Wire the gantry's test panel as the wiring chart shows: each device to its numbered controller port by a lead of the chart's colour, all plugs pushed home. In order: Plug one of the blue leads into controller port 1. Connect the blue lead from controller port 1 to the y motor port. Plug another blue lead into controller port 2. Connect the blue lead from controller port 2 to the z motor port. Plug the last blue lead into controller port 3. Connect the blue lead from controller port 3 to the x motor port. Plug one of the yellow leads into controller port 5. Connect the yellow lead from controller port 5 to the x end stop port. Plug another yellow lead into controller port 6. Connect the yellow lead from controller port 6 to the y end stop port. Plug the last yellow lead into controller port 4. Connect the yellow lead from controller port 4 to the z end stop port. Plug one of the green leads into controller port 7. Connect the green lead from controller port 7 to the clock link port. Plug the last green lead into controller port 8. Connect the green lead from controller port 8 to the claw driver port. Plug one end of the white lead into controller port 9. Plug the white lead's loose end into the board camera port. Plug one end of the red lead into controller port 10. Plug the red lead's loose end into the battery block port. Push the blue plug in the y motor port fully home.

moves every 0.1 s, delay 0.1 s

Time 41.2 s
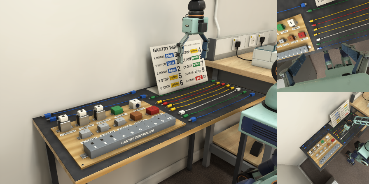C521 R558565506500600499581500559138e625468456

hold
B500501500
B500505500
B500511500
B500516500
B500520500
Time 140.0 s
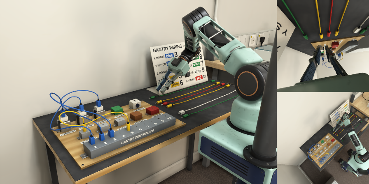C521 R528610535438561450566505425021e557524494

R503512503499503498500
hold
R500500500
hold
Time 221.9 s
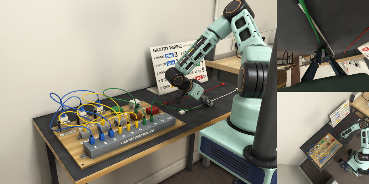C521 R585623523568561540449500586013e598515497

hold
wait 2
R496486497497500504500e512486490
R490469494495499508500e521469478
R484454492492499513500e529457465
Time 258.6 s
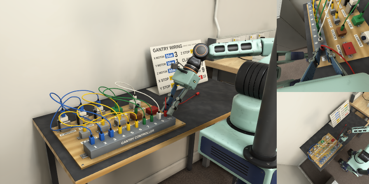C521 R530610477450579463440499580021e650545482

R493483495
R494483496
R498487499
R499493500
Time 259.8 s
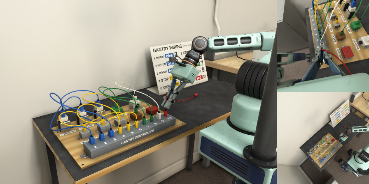C521 R528603475450579463440499580003e649541483

R500501500
R500504500
R500508500
R500512500
R500514500
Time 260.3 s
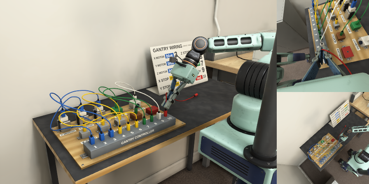C521 R528603475450578463440499580003e649541483

hold
hold
R499513500
hold
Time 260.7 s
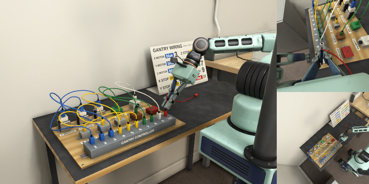C521 R528603476449578463440499580003e650542482

R499509500
R500503500
R500500500500500498515
hold
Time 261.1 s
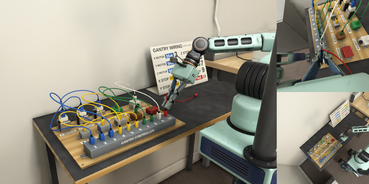C521 R528603476450578463440499580003e649541482

hold
hold
hold
hold
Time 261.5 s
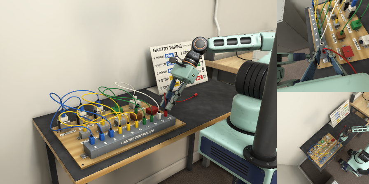C521 R528603476451579463440500580021e649541483

R503495503e503503498
R509487507
R516483516502500499500
R521483525504499496500
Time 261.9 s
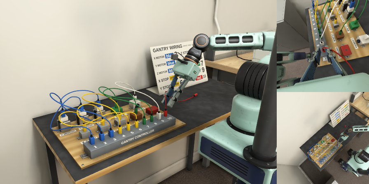C521 R531599478451579463440500580021e650541481

R524486536506499493500
R526493544508499489500e493480501
R528498549510498487500e486478505
R527501551511498485500e483476506
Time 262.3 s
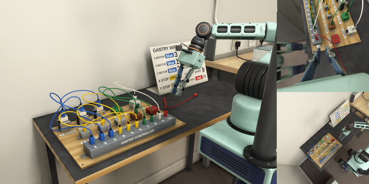C521 R542595495461588472439498579021e650534479

R528502553512499485500e481477507
R528502554512498485500e480480508
R528504552512498484500e478482509
R527505553512499484500e478484509
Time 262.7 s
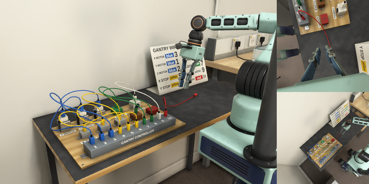C521 R553595519482597487436498577021e643525482

R527505552512499485500e479487509
R527505551512498485500e479490509
R525505547511498486500e481493509
R520504538509499489500e485496507
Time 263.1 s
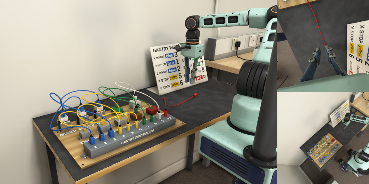C521 R564598541503600503434500575021e634520486

R513503526507499492500e489497505
R505502511
R501501503
hold
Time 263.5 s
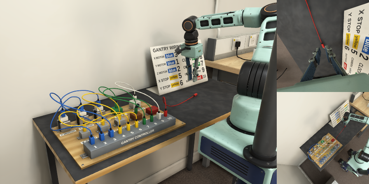C521 R569599550512599511433500574021e629519488

hold
R501506499506499494500
R502512498512498488500
R503517498517496483500e482487502
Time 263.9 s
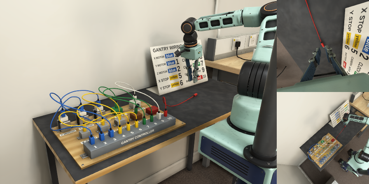C521 R569601550518597517432500574021e628517488

R505521498519496479500e474490507
R504523498520496479500e466496513
R503523498520495479500e462505517
R502522498517496482500
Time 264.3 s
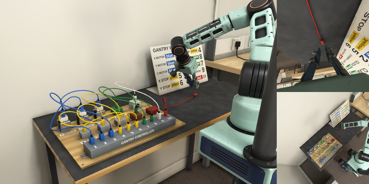C521 R571610549542578546428499569021e617513491

R501518499513497487500
R500510499507498493500
hold
hold
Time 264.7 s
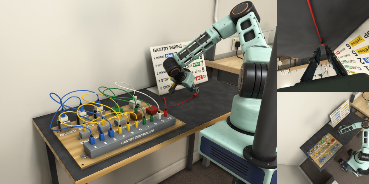C521 R572616549551562559425500566021e605518497

hold
R502506504500498500500
R503512507500496500500
R503514506500496500500
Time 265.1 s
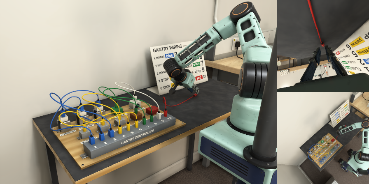C521 R572618550550562560423500564021e605518497

R502512505500497500500e505508503
R502510503e504508503
R502508502500499500500e502507503
Re500502501
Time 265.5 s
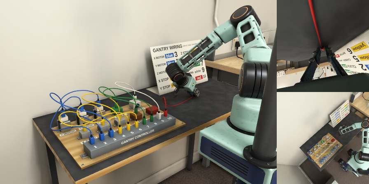C521 R573623552548562562421500562021e606522498

R500503500500500500490
R500503500499500500490
R500503500499500500490
R501503499499500500486
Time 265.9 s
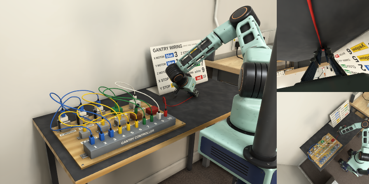C521 R573623552548562562421500561014e606522498

hold
hold
hold
hold
R497486497496501504500
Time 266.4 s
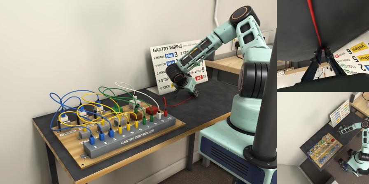C521 R573623552548562563421500561013e606522498

R493469494492502508500e518474483
R489453491487503513500e528466474
R485446488483504518500e532466468
R481443485480504521500e532475470
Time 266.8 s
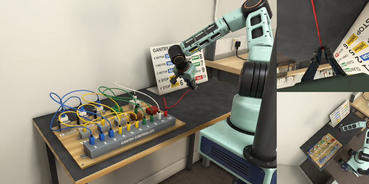C521 R569608549540577550423498564013e613513492

R477444482478505523500e529488478
R475450478477505524500e523500488
R472456475476505524500e518509496
R469463472476505525500e514516504
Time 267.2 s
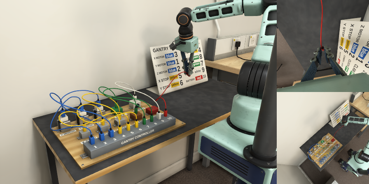C521 R560585540512597519429495570013e626506482

R467471470475504525500e512522508
R466481468475504525500e512528511
R465490467476505524500e513533512
R463500465478505522500e514536511
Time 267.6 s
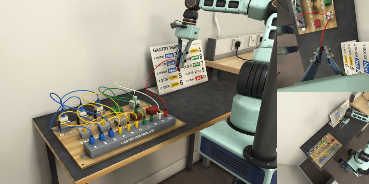C521 R545573527476596483436498576013e631515485

R463509465481504519500e512536510
R462520466486502514500e508532509
R464529469492501508500e502526509
R466539472496501504500e497522510
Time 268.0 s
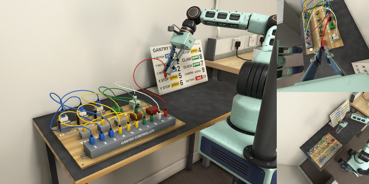C521 R530579512454581463439502579013e636529489

R471545477e494519510
R479547484e494519509
R486544490
R492534495
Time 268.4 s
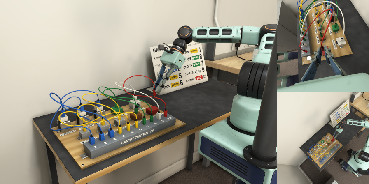C521 R519598502452579461440503580013e633538493

R496524498
R499513500
hold
hold
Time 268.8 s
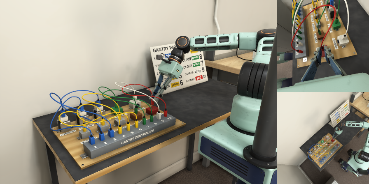C521 R517607502452579461440503580013e632542495

hold
hold
hold
hold
R501504500500500501500
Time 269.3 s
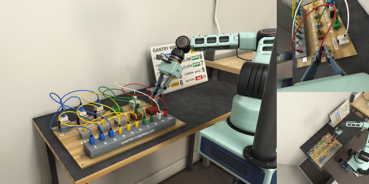C521 R517607502452579461440503580013e632542495

R501507500501500502500
R500507500
R500506500
R500506500
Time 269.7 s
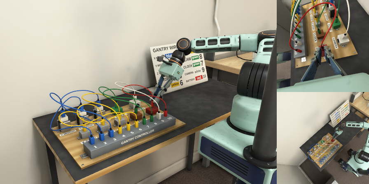C521 R517609502451578462440501580013e633544495

R500507500
R500506500
hold
hold
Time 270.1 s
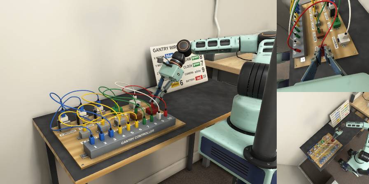C521 R517610502450578462440501580013e633545495

R500507500
R500510500
R500512500
R500513500
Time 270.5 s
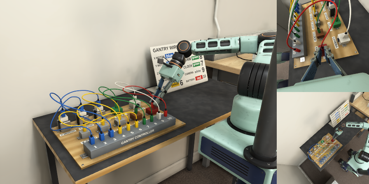C521 R517612502450578462440501580013e633545495

R500510500
R500510500
hold
hold
R500504500e499502501
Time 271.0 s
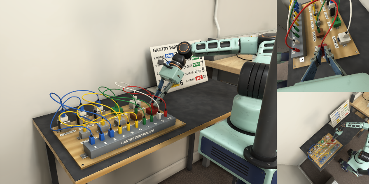C521 R517612502449577461440501580013e634546495

R500501500500500498510e499501501
R500500500500500499509
hold
hold
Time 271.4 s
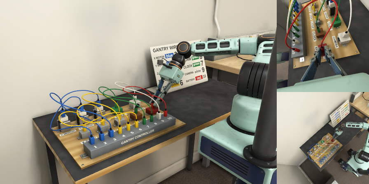C521 R517612502450578461440501580019e633547495

R501498501
R505492504
R511484507
R516476511500500501500
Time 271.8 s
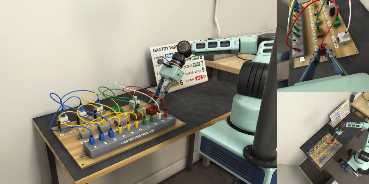C521 R518611502450578462440501580022e634546495

R520470515500500501538
R523466517
R525462518e509489491
R525461518
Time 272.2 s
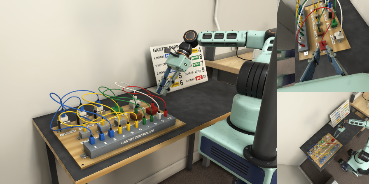C521 R527598509450578462440500580030e639541491

R524463518
R521468515
R517474512
R509487507
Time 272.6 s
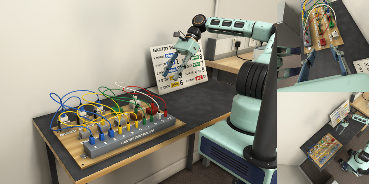C521 R537582517450578462440500580060e641535488

R502496502
hold
hold
R490488497501500498480
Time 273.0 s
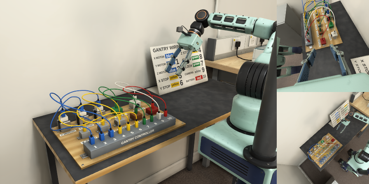C521 R540578518450578462440500580060e641533487

R479475493503500496500
R467469488505500494500e475470505
R459471485506500493500e467468506
R450477482506500492500e457466507
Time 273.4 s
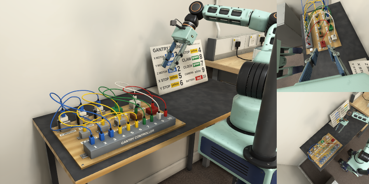C521 R531569515454582465440500580040e634525488

R443485480506500491500e450468507
R440491479506500491500e444471506
R439493478507500492500e440474503
R439496478507500492500e437479499
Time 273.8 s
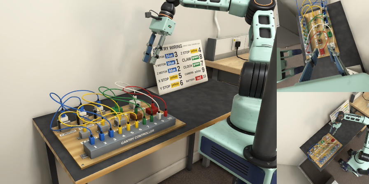C521 R508562506466590473440501580040e612511491

R439498477507501492500e433484496
R440501477506501492500e432490493
R439502476507500493500e429495490
R440504476507500493500e429501486
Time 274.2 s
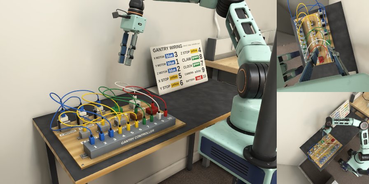C521 R481561495479596482440502580040e582504489

R440507475506500493500e426507481
R443513476505500494500e431514478
R449518477505501496500e439519478
R458525480504501497500e453520481
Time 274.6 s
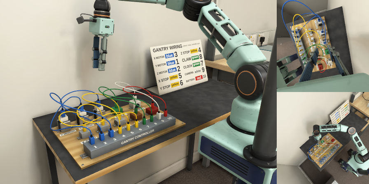C521 R455564483490599490439502579040e549507480

R469530485
R481529492501500500500
R491525496
R497514499
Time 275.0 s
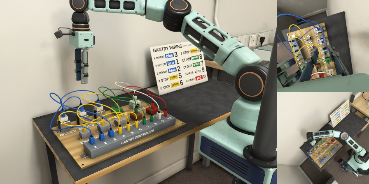C521 R441575475494600494440501580040e533515473

hold
hold
hold
R494506502502500497486
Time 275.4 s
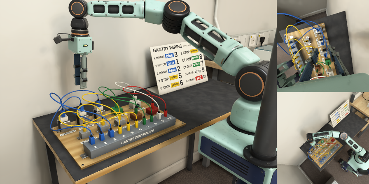C521 R440579475493600494440500580040e533516474

R489513504504500495500
R490520501503500496500
R496523500501500498500
R501523497
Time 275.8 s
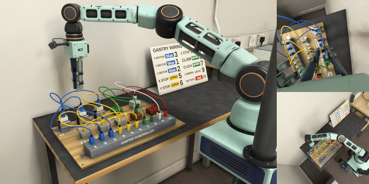C521 R437584476498600498440501580026e526520470

R504523493
R504522494
R503522496e503507508
R501520498500500500500e501509506
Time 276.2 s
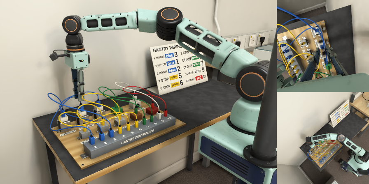C521 R438594474499600498440501580026e527522472

R501518499e500507504
R500515499e500506503
R500512500
R500507500
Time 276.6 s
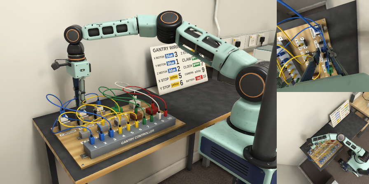C521 R438602473499600498440501580026e527526474

hold
hold
R500500500500500500474
hold
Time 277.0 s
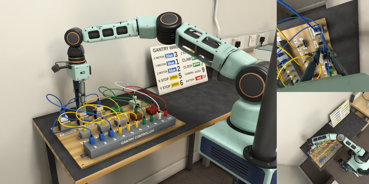C521 R438604473499600498440501580026e527526475

hold
hold
hold
hold
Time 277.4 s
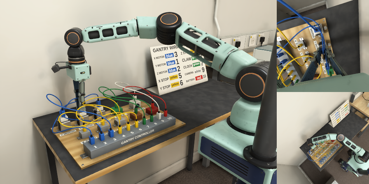C521 R439604473499600498440501580016e527526475

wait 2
R500502501
R499505501
R499508501
R499510500
hold
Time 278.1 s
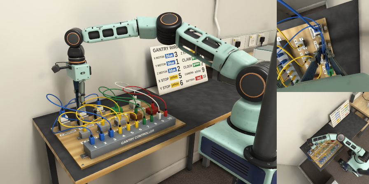C521 R439605473499600498440501580016e527527475

hold
R500505501
R500501500500500500511
R500500500
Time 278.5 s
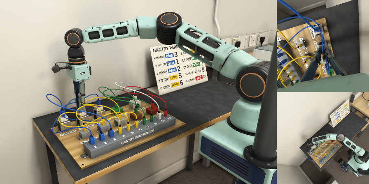C521 R439605473499600499440500580016e527526475

hold
hold
R500498500
R500493501
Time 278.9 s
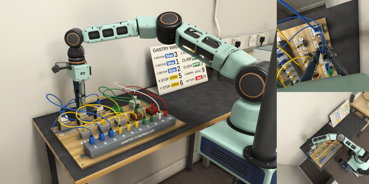C521 R439605473499600499440500580027e527526475

R499487502
R498483503
R497481504
R496479505
